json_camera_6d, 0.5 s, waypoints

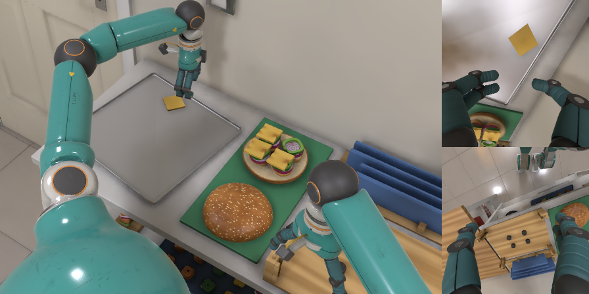R 151 211 1012, -4 67 74, -63 -59 50, 126, tips 0 -75 146, 12 74 147, -12 74 147. L -82 -162 1586, -3 67 74, 29 -71 65, 49, tips 0 34 131, 12 -33 132, -12 -33 132. Base. Camera 1168, 4 -67 -74
{"right": {"position": [0.151, 0.211, 1.012], "rotation": [-0.776, 0.447, -0.445, -0.629, -0.594, 0.502], "gripper": 0.126, "thumb": [0.000, -0.075, 0.146], "index": [0.012, 0.074, 0.147], "middle": [-0.012, 0.074, 0.147]}, "left": {"position": [-0.082, -0.162, 1.586], "rotation": [-0.957, -0.238, 0.169, 0.289, -0.706, 0.646], "gripper": 0.049, "thumb": [0.000, 0.034, 0.131], "index": [0.012, -0.033, 0.132], "middle": [-0.012, -0.033, 0.132]}, "base": [0.000, 0.000, 0.000]}

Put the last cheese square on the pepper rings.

{"right": {"position": [0.151, 0.211, 1.012], "rotation": [-0.776, 0.447, -0.445, -0.629, -0.594, 0.502], "gripper": 0.126, "thumb": [0.000, -0.075, 0.146], "index": [0.012, 0.074, 0.147], "middle": [-0.012, 0.074, 0.147]}, "left": {"position": [-0.128, -0.156, 1.636], "rotation": [-0.975, 0.136, -0.174, -0.217, -0.732, 0.645], "gripper": 0.049, "thumb": [0.000, 0.034, 0.131], "index": [0.012, -0.033, 0.132], "middle": [-0.012, -0.033, 0.132]}, "base": [0.000, 0.000, 0.000]}
